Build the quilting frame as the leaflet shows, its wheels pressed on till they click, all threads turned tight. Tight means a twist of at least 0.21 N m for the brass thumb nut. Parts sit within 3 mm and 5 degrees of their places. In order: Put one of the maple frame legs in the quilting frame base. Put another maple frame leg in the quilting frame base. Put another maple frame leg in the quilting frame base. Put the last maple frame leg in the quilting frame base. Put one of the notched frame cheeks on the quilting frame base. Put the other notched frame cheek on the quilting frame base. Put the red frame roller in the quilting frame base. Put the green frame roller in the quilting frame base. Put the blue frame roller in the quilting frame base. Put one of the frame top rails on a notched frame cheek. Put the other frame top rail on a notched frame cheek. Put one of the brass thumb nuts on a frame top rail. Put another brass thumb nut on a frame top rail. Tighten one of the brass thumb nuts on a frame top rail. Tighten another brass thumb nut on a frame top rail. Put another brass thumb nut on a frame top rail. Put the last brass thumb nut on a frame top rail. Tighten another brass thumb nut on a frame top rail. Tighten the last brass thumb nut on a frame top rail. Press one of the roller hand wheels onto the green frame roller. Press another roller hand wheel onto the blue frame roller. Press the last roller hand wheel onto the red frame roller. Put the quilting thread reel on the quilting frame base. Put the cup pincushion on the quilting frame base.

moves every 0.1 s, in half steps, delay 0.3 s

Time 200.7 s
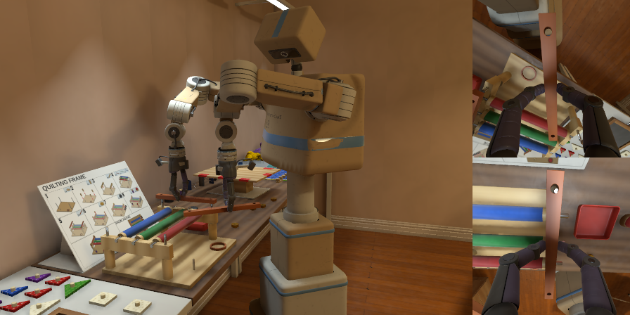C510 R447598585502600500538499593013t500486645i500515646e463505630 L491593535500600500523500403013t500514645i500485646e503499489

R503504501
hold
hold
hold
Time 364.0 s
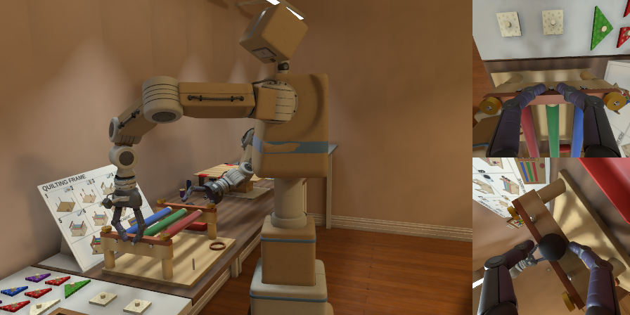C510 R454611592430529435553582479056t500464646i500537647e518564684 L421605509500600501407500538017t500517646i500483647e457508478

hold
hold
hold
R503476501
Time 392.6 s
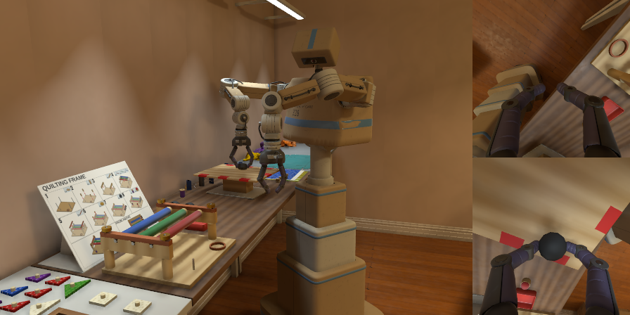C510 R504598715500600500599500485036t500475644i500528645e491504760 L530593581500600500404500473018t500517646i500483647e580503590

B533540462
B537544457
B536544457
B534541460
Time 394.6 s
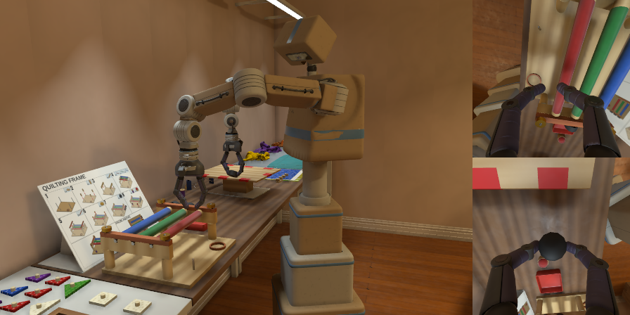C510 R493598676500600500584500446036t500475644i500528645e500504724 L460593543500600500401500515018t500517646i500483647e511503531

B511541468
B514550461
B515556456
B514556457
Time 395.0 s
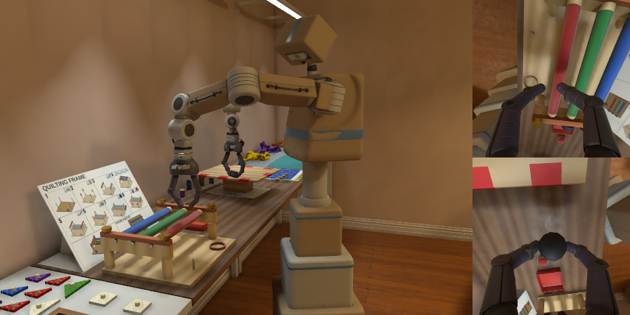C510 R494598673500600499581499442036t500475644i500528645e502504719 L456592542500600499402500520018t500517646i500483647e506503526

B513552459
B511542467
B507527479
hold
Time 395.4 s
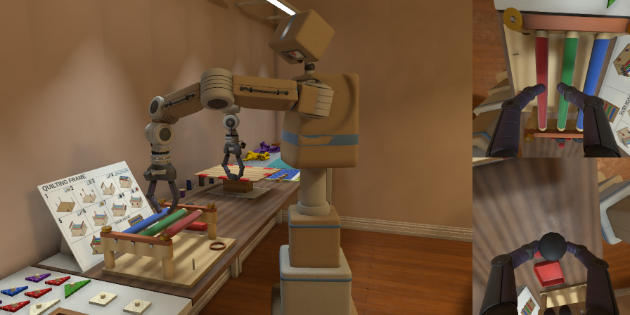C510 R494598658500600500574500432036t500475644i500528645e508504706 L440593533500600500405500532018t500517646i500483647e489503514

hold
hold
hold
hold
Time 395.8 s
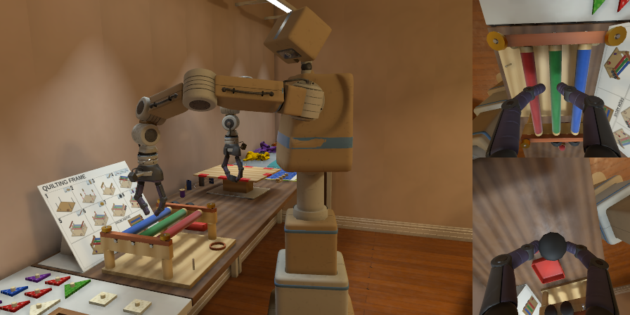C510 R493598653500600500570500429036t500475644i500528645e511504698 L433593531500600500407500537018t500517646i500483647e478503508

Rt500540478i500441456
hold
hold
hold
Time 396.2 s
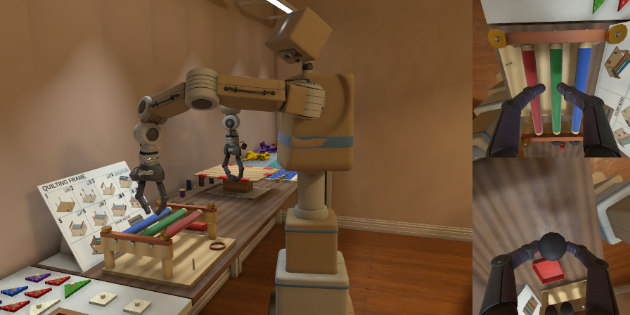C510 R494598653500600500570500429036t500475644i500528645e510504698 L433593531500600500407500536018t500517646i500483647e479503507

hold
hold
R498498487497494508500 L504498480t500497499i500505499
R494498474495488518500 L501498457t500489496i500516494
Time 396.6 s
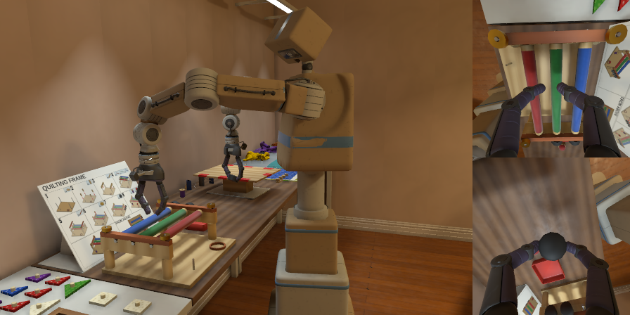C510 R494598653500600500570500429036t500475644i500528645e510504698 L433593531500600500407500537018t500517646i500483647e479503507

R489498454492480530500 L501500428t500495498i500508497
R483500437491474540500 L501502411t500502501i500498501
R478500422487468551500 L501508402
R474502410484462559500 L500516409500502500500
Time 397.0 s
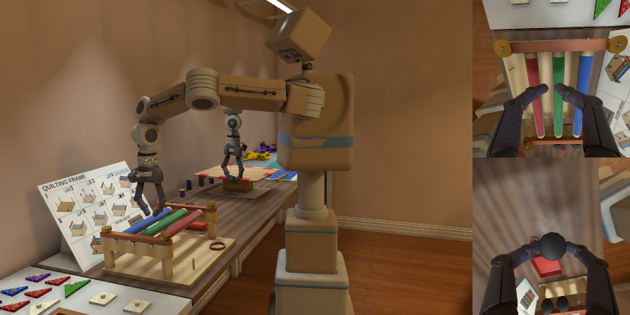C510 R492598650492600497574504433036t500475644i500528645e510504697 L433593525500600500407500537003t500511644i500491644e479503505

R473502407484458563500 L502528439
R474502410483460561500e508586512 L503530474
R480502425485468552500e524586531 L504520494e499526503
R485500447489476541500e537580544
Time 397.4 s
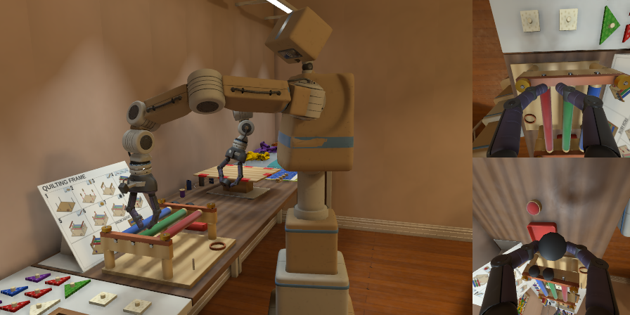C510 R486599632459590482583528451036t500475644i500528645e507510693 L432596506500600501407500537013t500515646i500486646e482504495

R487498455492480533500e545584547
R486498458491480531500e552594535
R481498451489476537500e553606514
R472498447489474545500e545602492
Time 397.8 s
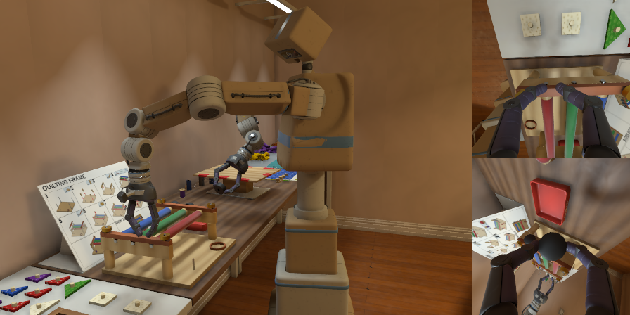C510 R481599617439570464579551465036t500475644i500528645e510526696 L432600504500600500407500537013t500516646i500486646e482508494

R470500443488472548500
R476500445487474546500
R481500451489476541500
R488500466492484530500
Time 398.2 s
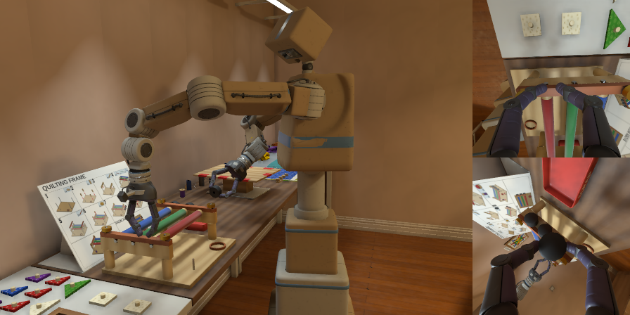C510 R477599606431551449569567474036t500475644i500528645e519545699 L432600504500600500407500537013t500516646i500486646e482509494

R495498480495490518500
R500498491
R500496500500498504500
R501496502499500503500
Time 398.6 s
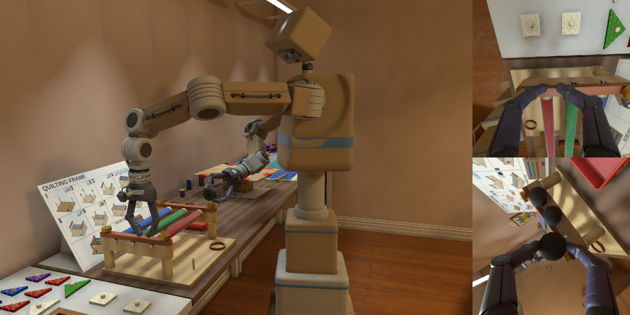C510 R473599596429531436555581478036t500475644i500528645e521555692 L432600504500600500407500537013t500516646i500486646e482508494

hold
R503498501
hold
hold
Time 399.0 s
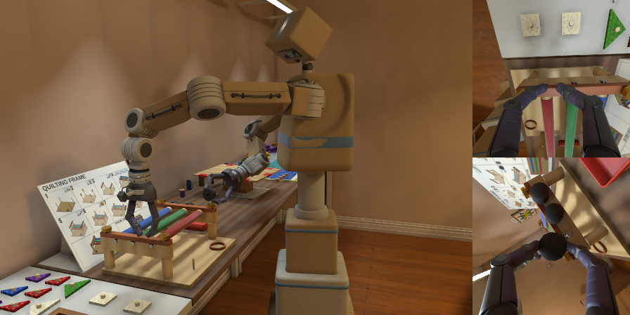C510 R472599595429528435553582478036t500475644i500528645e521556691 L432600504500600500407500537013t500516646i500486646e482508494

hold
L505496502
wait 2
R501518497 L504508503
R497538490 L504518503
R496548487 L504520503
R495546485t500540479i500441455e500518467 L505516502
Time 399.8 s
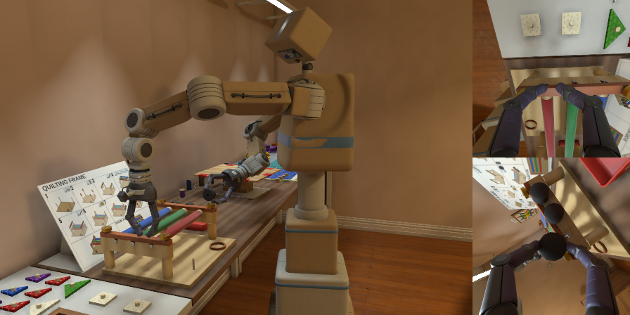C510 R472599595429528435553582478036t500475644i500528645e521556691 L433600504500600500407500537013t500516646i500486646e482508494

R496530482e495510471 L504512503
R496514482e495506476 L504510503
R495504485e497504484
R496498487
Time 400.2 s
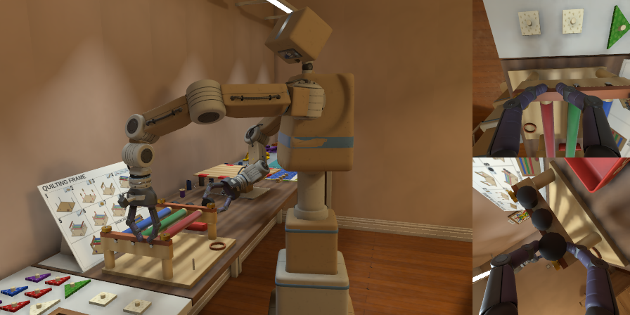C510 R471609592429528435553582478036t500475644i500528645e522561686 L433605505500600500407500537013t500516646i500486646e482511495

R497498490
R498496492
R500496496
hold
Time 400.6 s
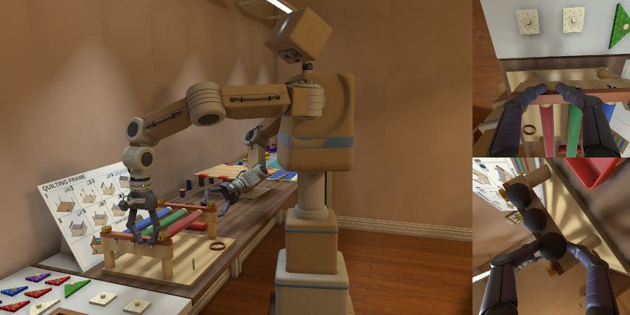C510 R470611589429528435553582478036t500475644i500528645e522562681 L432606505500600500407500537013t500516646i500486646e482512495

hold
R500498496 L504498505
R497498490 L505498506
R498496486 L506496508
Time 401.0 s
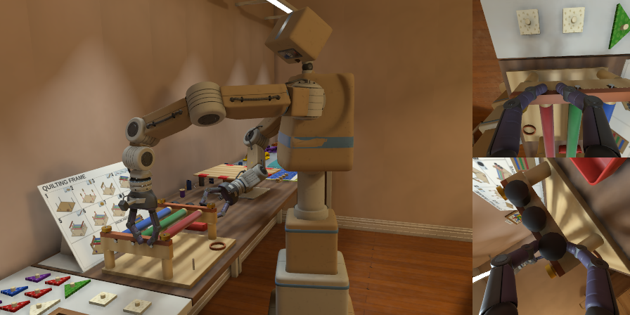C510 R469611587429528435553582478036t500475644i500528645e522562680 L432606505500600500407500537013t500516646i500486646e482512495

R498496487 L507496510
R498498487 L507496510
R498496486 L509496514
R496496482 L510496515i500499500
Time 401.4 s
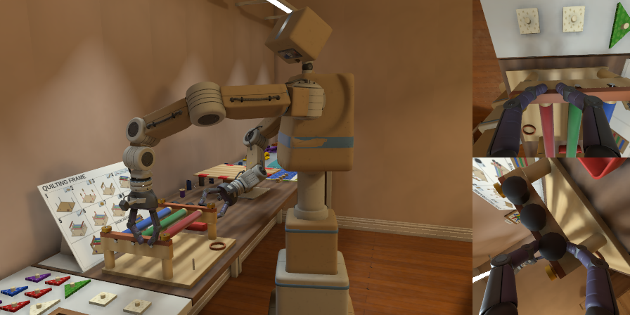C510 R468611585429528435553582478036t500475644i500528645e521562679 L433607505500600500407500537013t500516646i500486646e482512495

R494496478 L509496518
Rt500542475i500443461 Lt500499500i500498501
R495494480
hold
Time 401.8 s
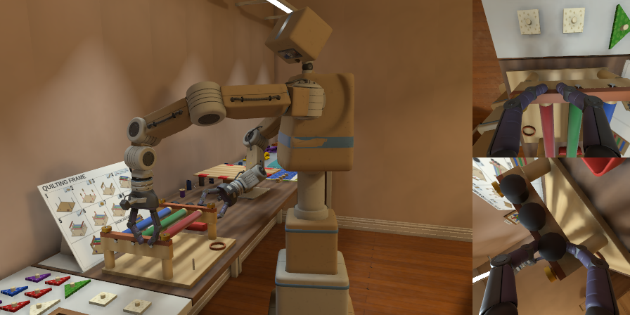C510 R468611584429529436553582478036t500475644i500527644e521563677 L433606505499600499407500537013t500516646i500486646e482512495

L509498518
R497494484498498501500 L508498516t500501500i500495501
R501494493 L505498506
R504494503t500534484i500453475 L501498497i500494501
R504496505t500512496i500481495 L502496495
Rt500499500i500500501 L502496495t500501500i500497500
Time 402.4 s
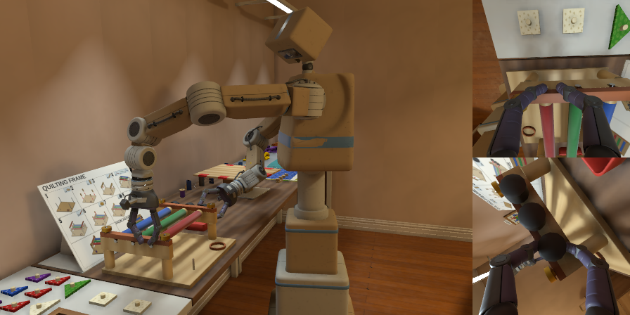C510 R468611584429529436553582479035t500475644i500527644e521562677 L433606505499600498407500537014t500516646i500486647e482512495

Rt500497500i500502500 Li500501500
Rt500496500i500503500 L504496503i500502499
Rt500492501i500506500
Rt500491501i500507501
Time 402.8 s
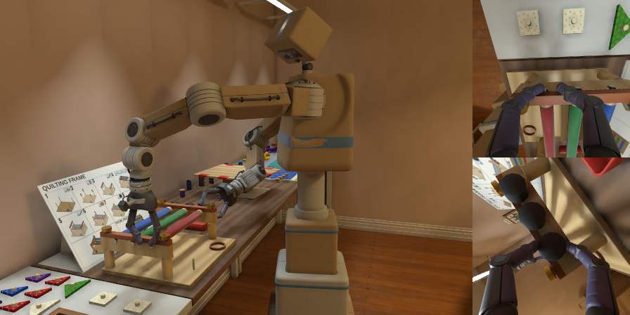C510 R468611584430529435553582479038t500474644i500529645e521562678 L432607504500600500407500537020t500517646i500481647e482512495

Rt500494501i500505501 Li500501500
R504496503i500502501 L504494500
R509496514 L504486500
R514498529 L504474503
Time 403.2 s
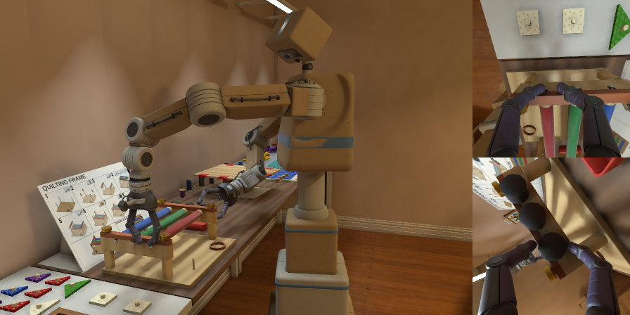C510 R468611585430529435553582479052t500466645i500534646e521563678 L432606504500600500407500537018t500517646i500482647e482512495

R516498539 L504466503
R516498537 L504468503
R511496523 L505478502
hold
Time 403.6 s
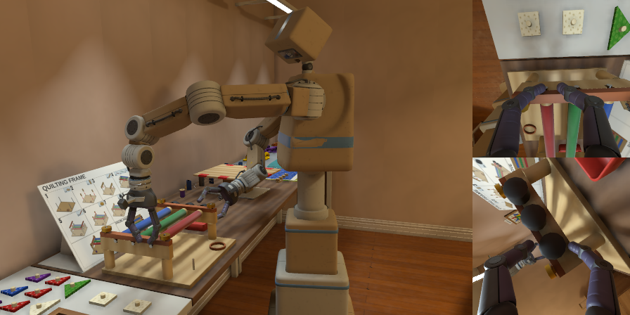C510 R469611587429529435553582479056t500463646i500536647e522562680 L432604504500600500407500537018t500517646i500483647e482511495

hold
hold
R503478501 L503484501
R504452503e482472513 L504470503
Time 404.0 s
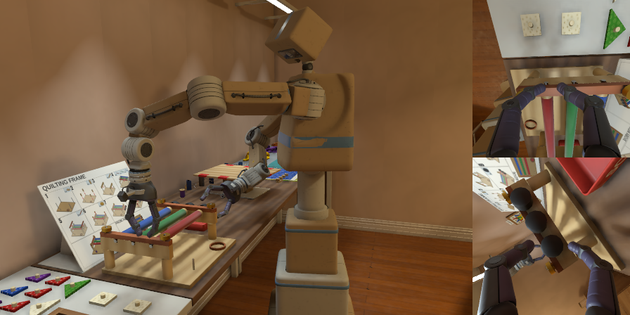C510 R471611592430528435553582479056t500463646i500536647e523562685 L432600504500600500407500537017t500517646i500483647e482508494

R503422505 L505462502
R506412513502500495500t500505500i500495500 L505464502
R518440542510508475500 L504476500
R530480572519518457500i500495500
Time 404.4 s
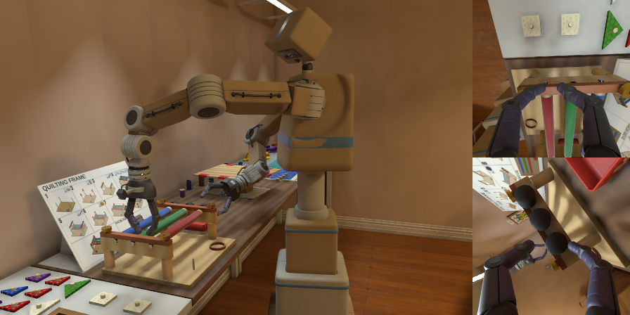C510 R471606592429528435553582478056t500463646i500536647e522559686 L432598504500600500407500537017t500517646i500483647e482507494

R535508585525522450500t500504500i500495500e481406552
R533522582524520453500t500511498i500483496e473402531
R530530585523520451500t500505499i500492498
R530534590525522450500t500500501i500501501
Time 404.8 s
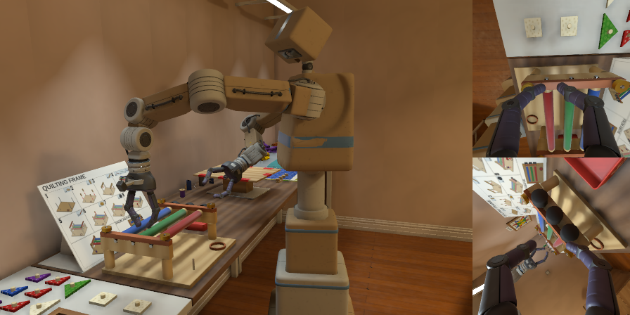C510 R474595600432544442565574480048t500468646i500532647e518547696 L432593504500600500407500537017t500517646i500483647e483504493

R529536601529524446500i500507502
R532540607531526440500t500497501
R534542612534528437500e477438476
R535542610534528437500e482454476 L504496503
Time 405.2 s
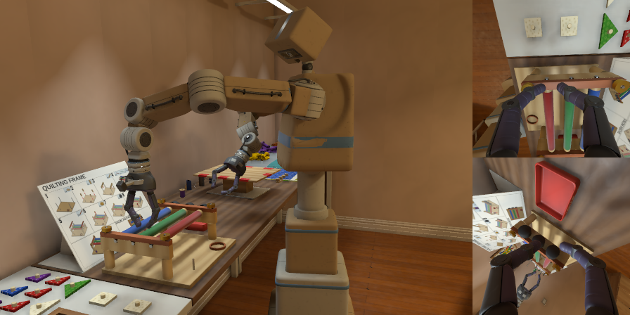C510 R481601617445573460583552480032t500474645i500523645e513529700 L432593504500600500407500537017t500517646i500483647e483504493

R533538600531526440500
R528532582525522450500
R522522558517516465500
R515512535510508480500
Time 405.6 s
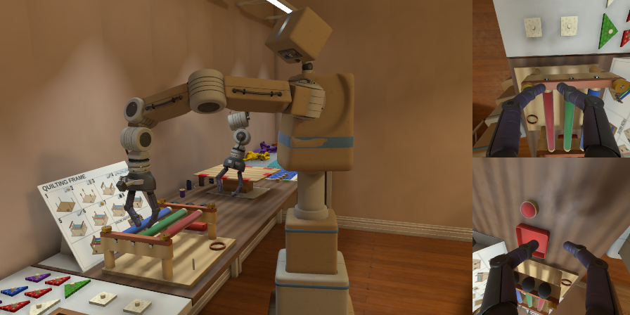C510 R488610639474595485594521472040t500471646i500528647e509517697 L432593504500600500407500537017t500517646i500483647e483504493

R507504514
hold
R503498501502502499500
hold
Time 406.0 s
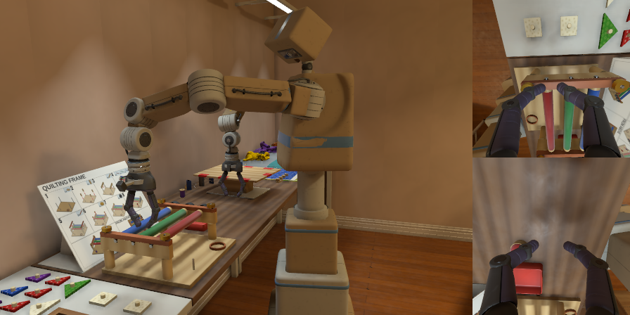C510 R492616653499600499593500463040t500471646i500528647e508516695 L432593504500600500407500537017t500517646i500483647e483504493

R503498501500500500500
hold
hold
hold
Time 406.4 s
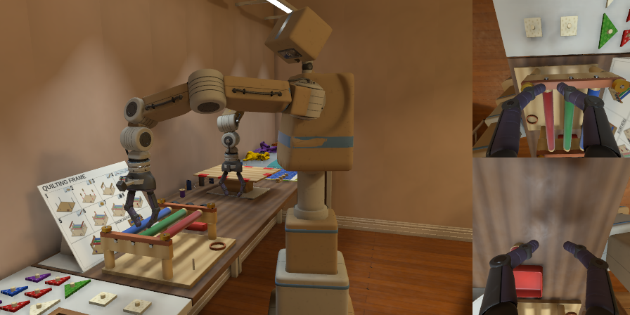C510 R493616653500600500593500462040t500471646i500528647e508516695 L432593504500600500407500537017t500517646i500483647e483504493

B500497508
B500490524
R503498501 B500482543
B501476557
B501473564
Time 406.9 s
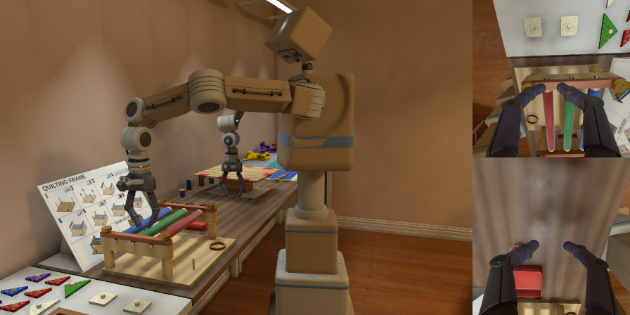C510 R492616653500600500593500463040t500471646i500528647e508516695 L433593504500600500407500537017t500517646i500483647e484504493

B501472568
B501474564
B501479553
B501484538
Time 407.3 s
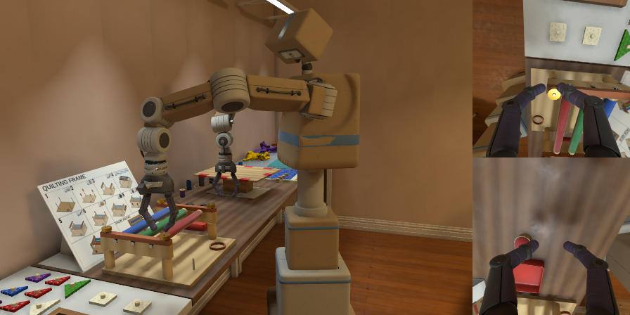C510 R485616650500600500597500477040t500471646i500528647e494516694 L448593494500600500403500523017t500517646i500483647e500504491

B500492520
B499495512
B497492520
B495485537
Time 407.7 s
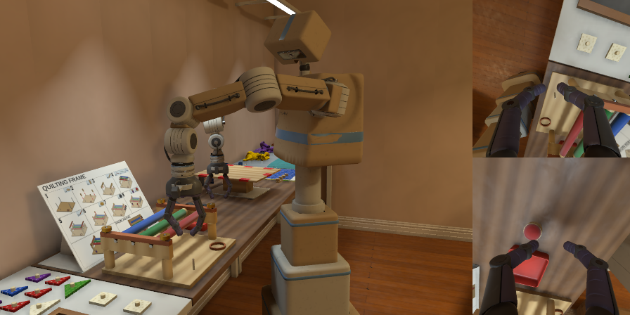C510 R477616646500600500600500493040t500471646i500528647e479516690 L466593486500600500400500507017t500517646i500483647e517504491

B494479553
B493474563
B492473567
B492475564
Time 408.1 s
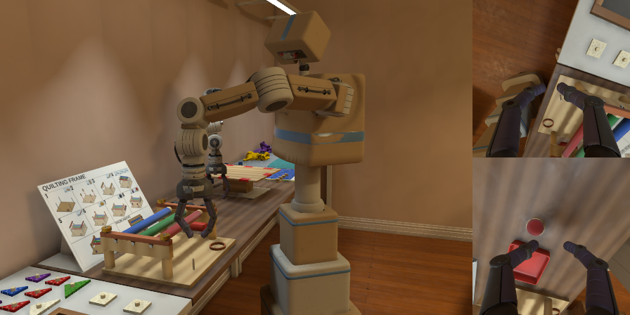C510 R476616643500600500600500499040t500471646i500528647e475516688 L474594483500600500400500500017t500517646i500483647e526504492

B493478556
B495483542
B497490525
hold
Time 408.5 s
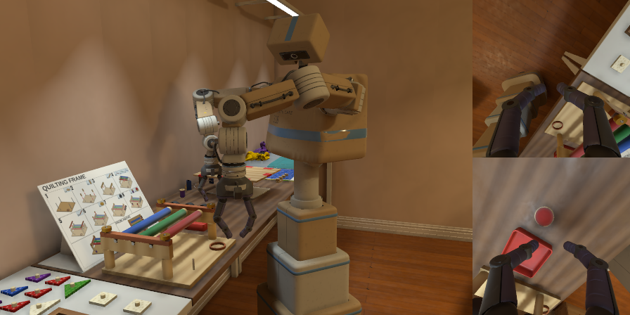C510 R472616638500600500598500518040t500471646i500528647e463516681 L500593480500600500402500482017t500517646i500483647e549504497

hold
hold
hold
hold
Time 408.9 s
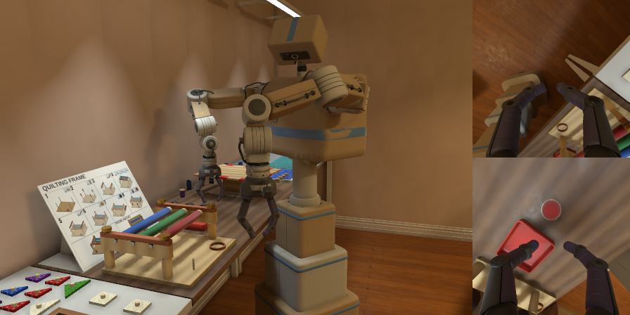C510 R470616634500600500597500526040t500471646i500528647e458516677 L512593480500600500403500474017t500517646i500483647e559504501

hold
hold
hold
R495498518500510500500
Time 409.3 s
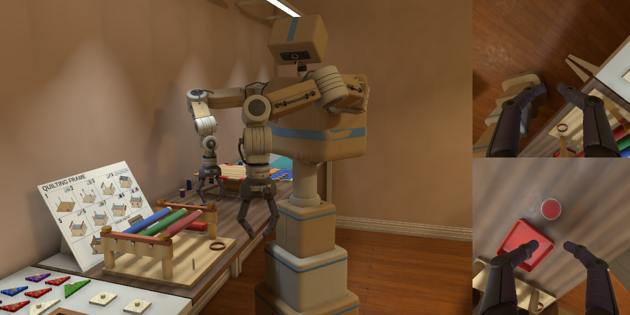C510 R471616634500600500597500526040t500471646i500528647e458516677 L512593479500600500403500474017t500517646i500483647e559504501

R484500536500520500500
R471502565500536500500
R460504588500550500500
R450506608500562500500
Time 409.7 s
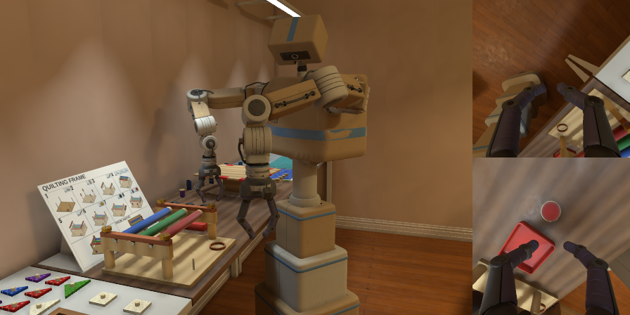C510 R470616636500600500598500521040t500471646i500528647e458516678 L512593479500600500403500474017t500517646i500483647e558504501

R445506620500570500500
R441506626500574500500e524496615
R441506626501574502500e530498599
R441506626501574502500e534498588
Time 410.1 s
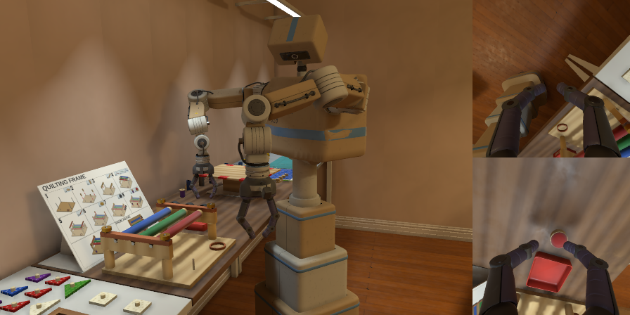C510 R460617655501600500599499484040t500471646i500528647e457517696 L511593479500600500403500474017t500517646i500483647e559504501

R444506623501574502500
R444508623500574500500
R442506624500574500500
R442506624501574502500
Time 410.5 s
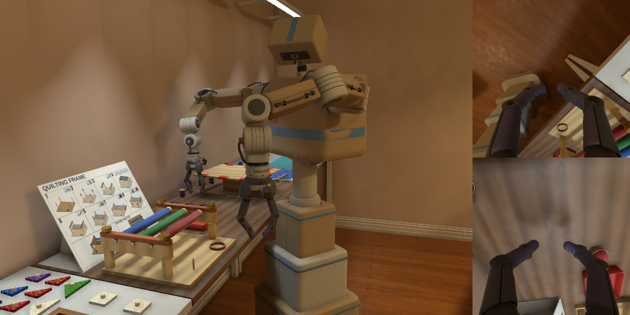C510 R448619681500600500576500436040t500471646i500528647e464517719 L511593479500600500403500474017t500517646i500483647e558504501

R446504617503570501500
R453504600503560501500
R463502580501548502500
R476500552501532502500
